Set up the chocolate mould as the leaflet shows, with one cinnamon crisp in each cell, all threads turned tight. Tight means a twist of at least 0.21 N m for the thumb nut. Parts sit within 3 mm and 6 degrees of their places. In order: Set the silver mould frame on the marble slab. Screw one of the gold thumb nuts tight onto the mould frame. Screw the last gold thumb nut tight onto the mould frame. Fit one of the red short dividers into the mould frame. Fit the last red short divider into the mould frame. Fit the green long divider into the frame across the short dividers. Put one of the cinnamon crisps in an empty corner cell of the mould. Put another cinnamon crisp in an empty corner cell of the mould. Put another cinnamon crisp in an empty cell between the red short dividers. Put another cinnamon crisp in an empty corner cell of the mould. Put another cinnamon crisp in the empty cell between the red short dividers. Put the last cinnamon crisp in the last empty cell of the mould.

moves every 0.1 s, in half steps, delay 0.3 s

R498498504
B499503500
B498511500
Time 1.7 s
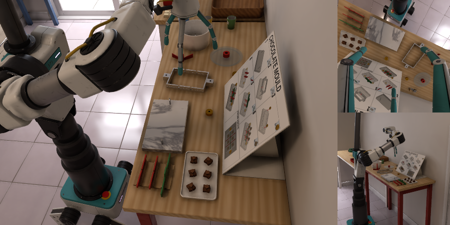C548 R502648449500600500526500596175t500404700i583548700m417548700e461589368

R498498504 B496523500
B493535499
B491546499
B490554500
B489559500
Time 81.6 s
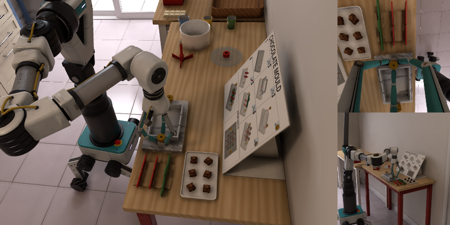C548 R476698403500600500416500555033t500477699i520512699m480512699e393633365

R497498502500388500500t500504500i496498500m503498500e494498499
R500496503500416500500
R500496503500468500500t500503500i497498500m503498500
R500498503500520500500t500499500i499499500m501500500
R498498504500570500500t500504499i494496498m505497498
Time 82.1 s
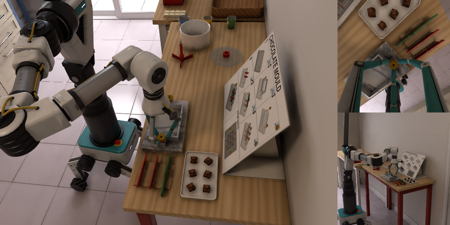C548 R476699403500600500405500467028t500479699i517510699m482510699e393633365

R498498504499604498500t500505499i493495497m506497498
R498498504499624498500t500505499i492495497m506496498
R500496503499632498500t500506498i490495497m507495498e497496500
R500496503500634500500t500507497i488495496m508493497
R500496503500634500500
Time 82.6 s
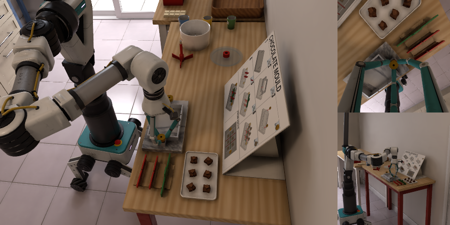C548 R476699403500600500400500498023t500482699i516508699m486510698e393633365

R498496501500634500500t500507498m507493497
R498496501500634500500
R498496501500634500500e494496499
R498496501500634500500
R497496502499634498500
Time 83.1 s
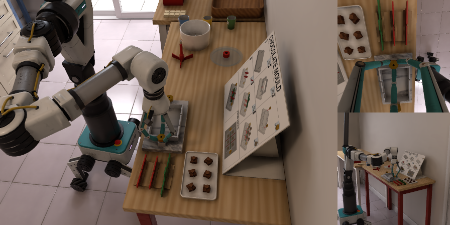C548 R476699403500600500442500581022t500482698i515508699m486509698e393633365

R497496502500632500500
R497496502500632500500
R500496503500634500500i491494497m509493497
R500496503500634500500t500508498i489493496m511492496e497496500
R497496502500634500500t500506499i491494497m509493497
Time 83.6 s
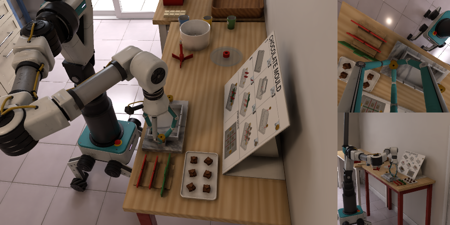C548 R476699403500600500535500594022t500482698i515509699m485509698e392633365

R497496502500634500500t500506498m508493497
R497496502500634500500
R497496502500634500500t500508498i488493496m510491496
R498496504500634500500t500509497i486492495m512490495e497496500
R498496504500634500500t500510497i485491494m514489494
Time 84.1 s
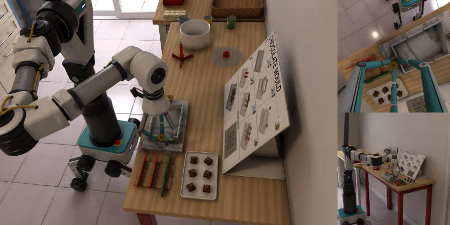C548 R476699403500600500597500524022t500482698i515509699m485509698e392633365

R498496504500632500500
R498496504500632500500
R498496504500634500500
R498496504500634500500
R498496504500634500500e497496500
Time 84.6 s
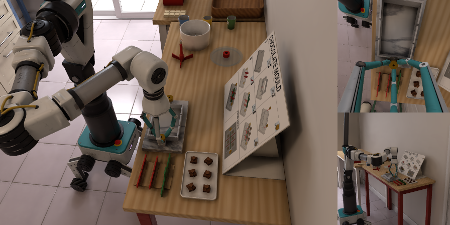C548 R476699403500600500574500433022t500483698i515509699m486509698e393633365

R498496504500634500500
R498494504500630500500
R498496504500612500500
R498496504499588498500
R498496504499554498500
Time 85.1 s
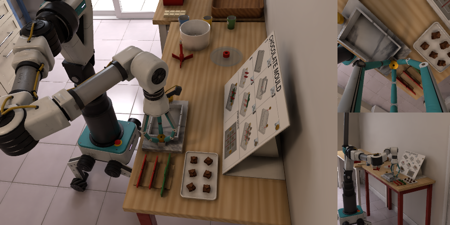C548 R476699403500600500486500401021t500483698i515509699m486509698e393632365

hold
Rt500508498i488493496m510491496
Rt500506498i490494497m507492497
hold
hold
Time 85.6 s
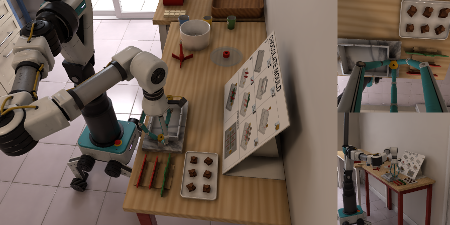C548 R476699403500600500440500420021t500483698i515508699m486509698e393633365

Rt500507498i489494496m508492497
Rt500504499i494497498m504496498
Rt500501500i500500501m501500500
R499498506500490500500t500499500i501500500m499500500
R498498504500468500500t500498500i501501500m499500500
R500498503500438500500t500497500i502501499m498500500
R500498503500406500500t500498500e494496499
R500496503500384500500t500499500
R498496501500372500500i502501500m498501500
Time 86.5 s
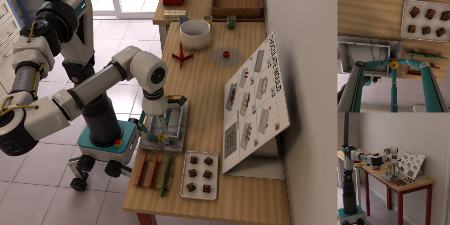C548 R476699403500600500454500411027t500480698i518511699m484510699e393633365

R498498501500368500500
R498498501500366500500
R500498503500366500500t500499500m499501500
R500496503500366500500t500498501e500498500
R497498502498368501500m499500501
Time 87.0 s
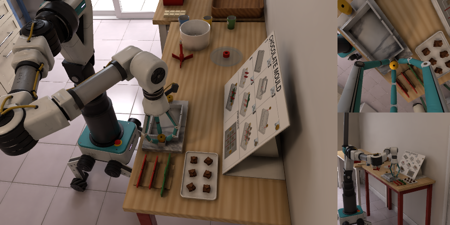C548 R476699403500600500541500409031t500479698i520511699m482511699e393633365

R498498501500368500500m499500501
R497498502500366500500
R498496501500366500500
R500498503500366500500e497498500
R500498503500366500500
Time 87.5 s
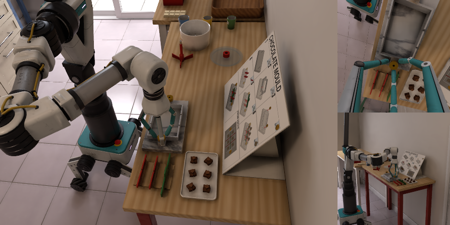C548 R476699403500600500598500483033t500477699i520511699m480512700e393633365

R500496503500366500500
R498498504500366500500
R498498504499368498500
R500498503499368498500e494498499
R498496501499366498500
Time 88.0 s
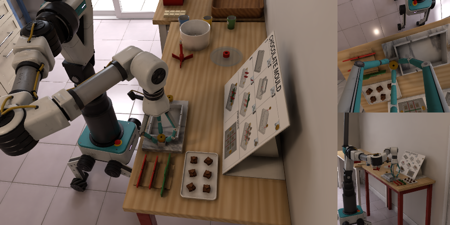C548 R476699403500600500569500572033t500477699i520511699m480512700e393633365

R498496501500366500500
R497498502498366501500
R498498504498366501500
R500496503500366500500
R500496503500366500500e497496500
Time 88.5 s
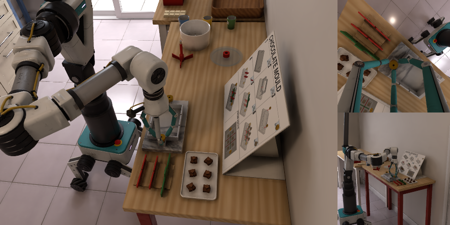C548 R476699403500600500479500598033t500477699i520511699m480512700e393633365

R498498501500368500500
R498498501500368500500
R498496504500368500500
R498498504500366500500
R500496503500378500500t500505500i497498500m505497500
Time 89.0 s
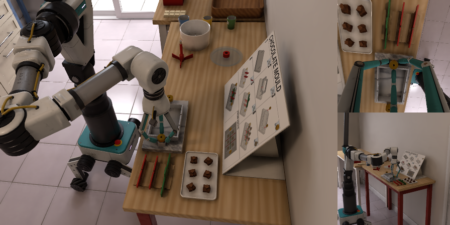C548 R476699403500600500407500538033t500477699i520511699m480512700e393633365

R500498503500398500500
Rt500505500i497498501e494496499
R498498501500494500500i497498501
R497496502499548498500t500504499i495498499m506497498
R497498502500590500500t500508497i490495496m512493496
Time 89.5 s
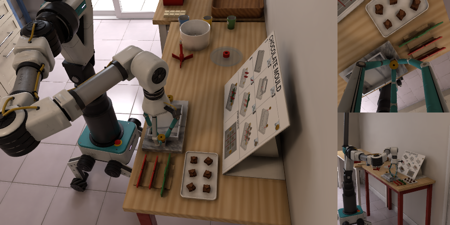C548 R476699403500600500409499459026t500481700i518510699m484509700e393634365

R498498504500616500500t500512496i486494494m515491494
R498498501500628500500m513491495
R497496502500632500500i485495495m514490494e494496499
R497496502499634498500t500508498i489497497m510492496
R498496504499634498500i489498497
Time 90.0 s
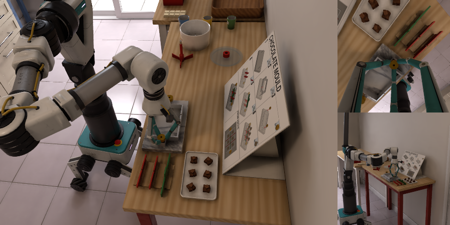C548 R476699403500600500401500517022t500483699i517508699m486509699e393633365

R498496504500634500500t500510497i487497496m512492495
R498496504500634500500t500509497i489498497m511493496
R498496504500634500500e497498500
R498496504500634500500i488497496m512492495
R498496504500634500500t500511497i487496496m514491495
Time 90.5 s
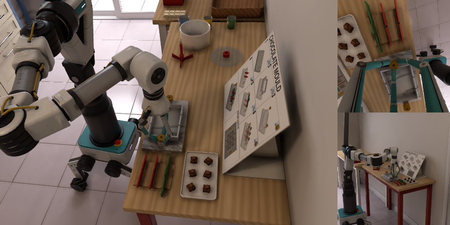C548 R476699403500600500459500591022t500483699i516508699m486508699e393633365

R498496504500634500500t500512496i485495495m515490494
R498496504500632500500t500513496i484495495m516489494
R498496504500632500500m517489493e497496500
R498496504500634500500
R500496503500634500500t500508498i491498497m512493496
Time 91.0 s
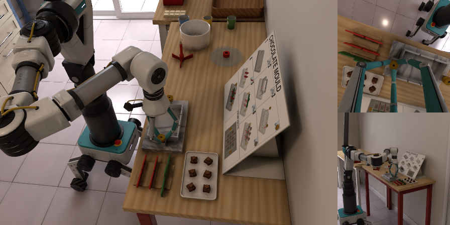C548 R476699403500600500553500585022t500483699i515508699m485508699e393633365

R500496503500634500500t500509497i489496496m513492495
R500496503500634500500t500508497i491497497m512492495
R498496504500634500500e497496500
R498496504500634500500
R500494503499634498500t500508498
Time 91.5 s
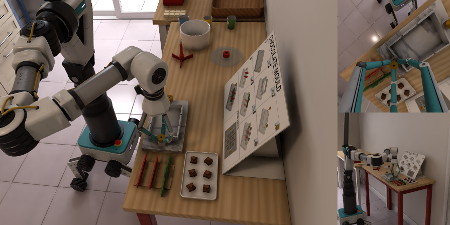C548 R476699403500600500600500504022t500483699i515509699m485508699e393633365

R500496503499634498500
R500496503499634498500
R498496504500634500500
R498496504500632500500e494496499
R498496501500632500500
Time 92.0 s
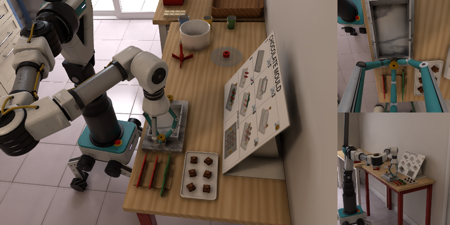C548 R476699403500600500559500419022t500483699i515509699m485508699e393633365

R498494501499634498500
R498496501499622498500
R497496502500602500500
R497496502500570500500
R497494502500540500500
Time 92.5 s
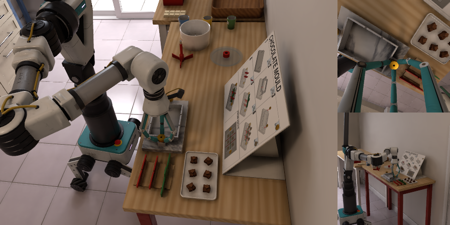C548 R476699403500600500468500405022t500483699i516509699m485509699e393633365

Ri489498497
hold
Rt500509497i487497496m513491495
Rt500511497i485496495m515490494
Rt500512496i483495494m517489493
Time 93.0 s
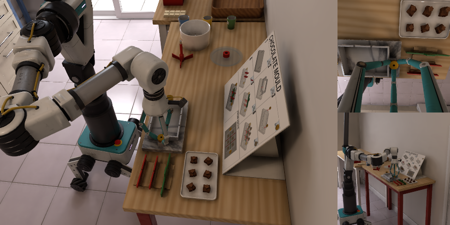C548 R476699403500600500440500420022t500483699i516509699m485509699e393633365

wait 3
R498496501t500510497i486496496m514490495
R498496501500496500500t500504499i494498498m506496498
R498496501500478500500t500499500i501500500m500501500
R498496501500454500500t500499500i501501500m499501500
R500498503500418500500t500499500i502501500m499501500e493496498
R500498503500390500500t500498500i502501500m499501500
R500498503500372500500t500498500i502501500m498502500
R498498501500366500500
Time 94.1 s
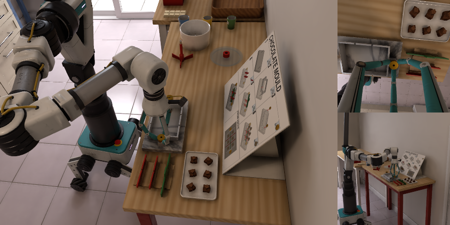C548 R476699403500600500453500412025t500481699i517509699m484509699e393633365

R497498502500364500500m498501500
R497498502500364500500t500499500i501501500e494498499
R498496504500364500500t500498500
R500496503500364500500
R500498503500364500500m499500500
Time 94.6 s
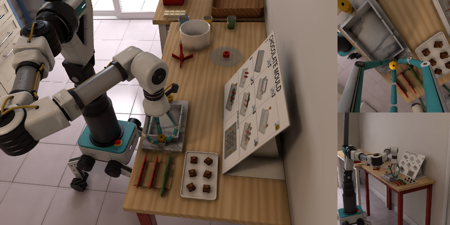C548 R476699403500600500543500410031t500479699i519511699m481511699e393633365

R500498503500364500500
R500498503500364500500e497498500
R500496503500362500500
R500496503500362500500
R497498502500364500500
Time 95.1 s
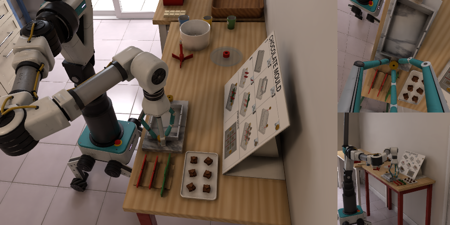C548 R476699403500600500599500487033t500477699i520511699m480511700e393633365

R497498502500364500500
R498496501500364500500
R500496503500364500500e497498500
R500498503500364500500
R498498504500362500500
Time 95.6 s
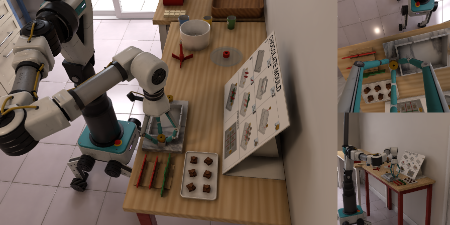C548 R476699403500600500564500576033t500477699i520511699m480511700e393633365

R497498502499362498500
R498498501499362498500
R498498501500364500500e497498500
R500496503500364500500
R500496503500364500500
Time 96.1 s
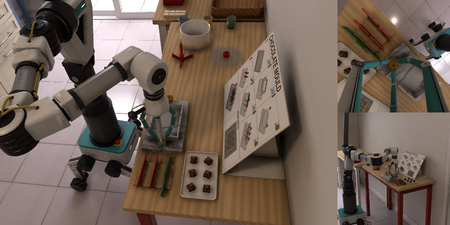C548 R476699403500600500470500595033t500477699i520511699m480511700e393633365

R498496504500364500500
R498496504500368500500t500502500i498499500m503499500
R498498504500386500500t500504500i497498500m505498500e497498500
R500498503500414500500i497498500
R498498501499466498500t500504500i497498500m504497500
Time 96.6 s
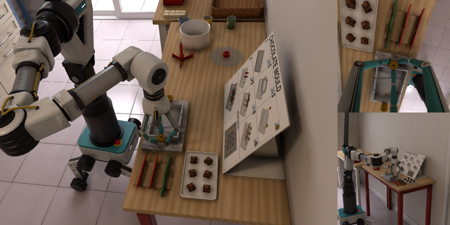C548 R476699403500600500404500527033t500477699i520511699m480511700e393633365

R498496501499518498500t500504500i501500500m504497500
R498496501499570498500t500500501m501500500
R500496503500604500500t500505498i493496498m508495497
R498498501500624500500t500511496i485492495m515490494
R500498503500630500500t500508497i489494497m511490495e497496500
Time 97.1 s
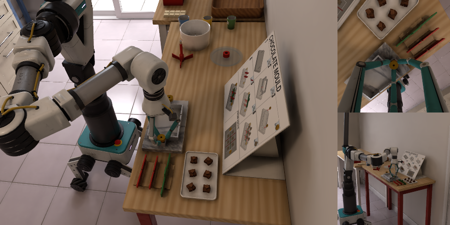C548 R476699403500600500400500492025t500482700i518510699m485509700e393633365

R500498503500632500500t500509497i489494496m512488494
R498496501500632500500t500510497i488493496m513487494
R498496501500632500500
R498496501500632500500t500511496i487493495
R498496501500632500500t500512496i486492495m514486493
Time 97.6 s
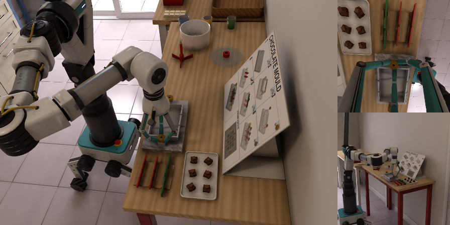C548 R476699403500600500432500573022t500482699i515508698m487510699e393633365

R498496501500632500500t500513496i485492495m515485493e494496499
R498496501500634500500i484491494
R498496501500630500500t500515495i483490493m517483491
R498496501500612500500m518483491
R498496501500586500500
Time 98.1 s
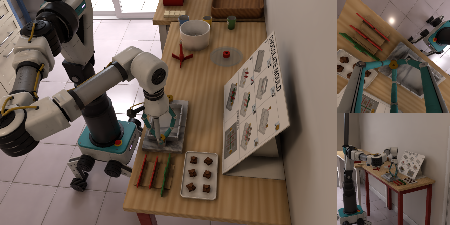C548 R476699403500600500521500598021t500483699i514509698m487510699e393633365

R497496502498554501500
hold
hold
Rm517482491
hold
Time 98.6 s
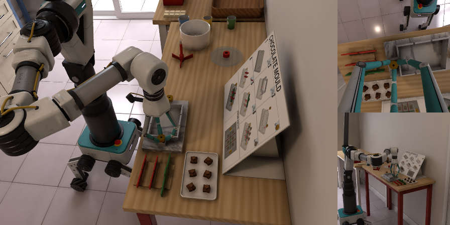C548 R476699403500600500577500563021t500483699i514508698m487509699e393633365

hold
R497496502500530500500
R497496502500562500500
R497496502500588500500e497496500
R497496502500596500500
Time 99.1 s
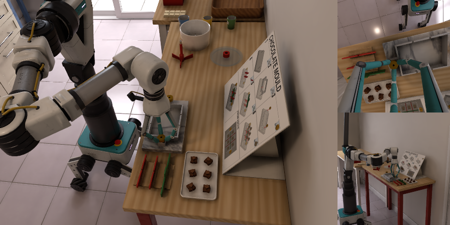C548 R476699403500600500579500561021t500483699i514509698m486509699e393633365

R497496502500598500500
R497496502500598500500i484489494m517481491
R497496502500598500500
R497496502500598500500
R497496505500598500500e494496499
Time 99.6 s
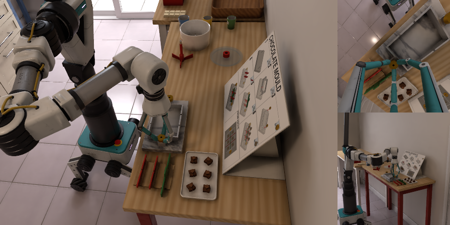C548 R476699403500600500600500503021t500482699i514508698m486509699e393633365

R497496505500598500500i483491494m516480491
R497496505500598500500
R497496505500596500500
R499496506500578500500i482494494m514478491
R499496506500558500500
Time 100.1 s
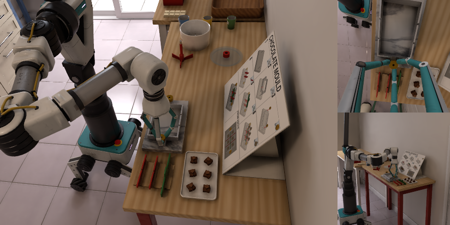C548 R476699403500600500577500436021t500482699i516507699m488510699e392633365

R501496507500542500500i480496494m511476492
R500496503500488500500
Ri477497492m514484492
hold
Ri477495492m515489493
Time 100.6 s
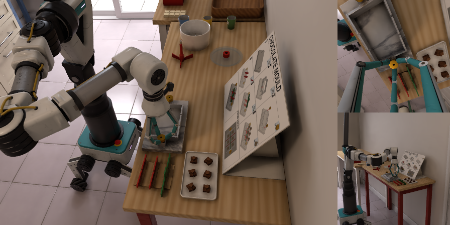C548 R475699403500600500540500408021t500483698i518505699m486503699e392633365

Ri477494492m516490493
R500498503500496500500t500509497i486496496m510494496
R500498503500486500500t500502500i498499500m502499500
R500498503500480500500t500499500i501500500m499500500
R500498503500484500500t500498500i501501500m499500500
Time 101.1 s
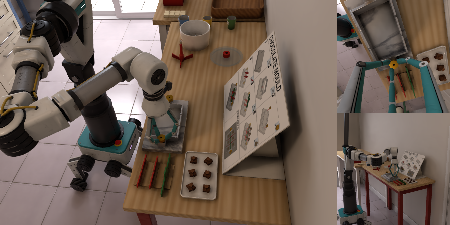C548 R476699403500600500551500414021t500483698i517507699m485502699e392633365

R500498503t500498500i501501500m498501500
Rt500498500i502501500
Rt500494500i505504500m493507500
Ri504504500m494508500
Ri502504500m496508500
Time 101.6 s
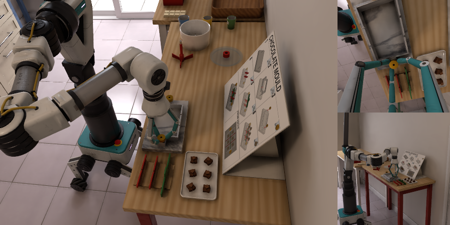C548 R476699403500600500558500419026t500480699i519508699m483503699e392633365

R498496501
R499478498
R499454496m500501500
R498442488
R498444481
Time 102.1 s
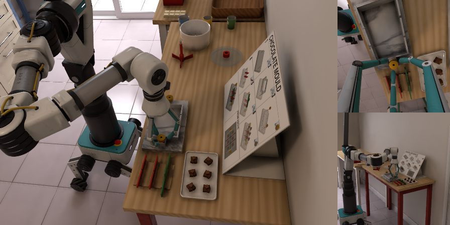C548 R476699403500600500559500419039t500474699i523513699m477512699e392633365

R496460482
hold
hold
hold
hold
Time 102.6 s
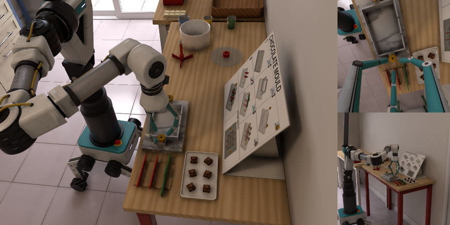C548 R475690399500600500559500419039t500474699i523513699m477513699e392631365

B499497500
B494488500
B487473500
B481461501
B479456501
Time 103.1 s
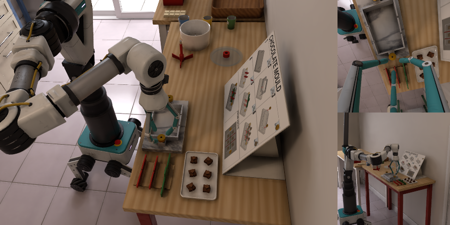C548 R475689399500600500559500419039t500474699i523513699m477513699e390631364

B481460500
B487473500
B494490500
hold
hold
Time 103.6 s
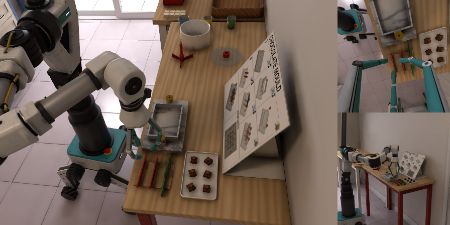C548 R460690380500600501559501419039t500474699i523513699m477513699e375631347

hold
R496498498
hold
hold
hold
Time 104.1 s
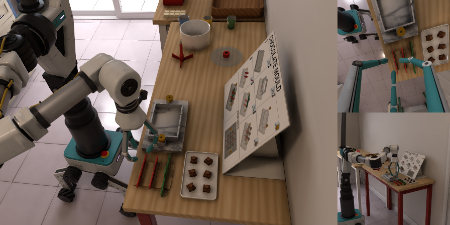C548 R460688383500600499559500419039t500474699i523513699m477513699e377631348

hold
hold
hold
R498502497500484500500t500504500i496498500m504498500
R497508490500464500500t500509500
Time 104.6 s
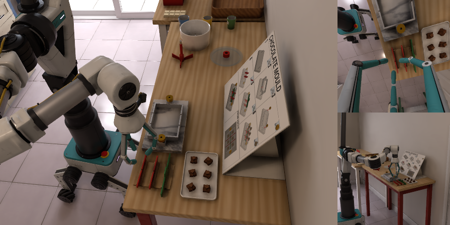C548 R460689381500600500559500419039t500474699i523513699m477513699e376631347

R498516481500438500500t500503500m504498500
R499520476499418498500t500503500i496498500m504498500
R499530473499410498500t500502500i496498500m504498500
R497536474500414500500t500502500i498499500m502499500
R497540480500434500500t500507498i492495497m509495497
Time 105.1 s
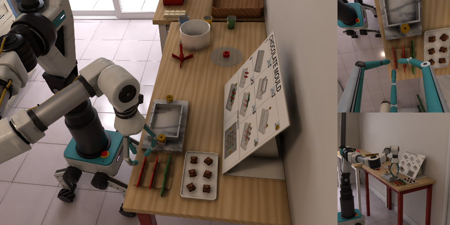C548 R460691379500600500576500435029t500480699i519511699m481511699e374632347

R497538490500458500500t500500501i498499500m502499500
R498526497t500505499i492495498m508495498
Rt500497502i503502502m496502502
hold
Rt500497501i505503502
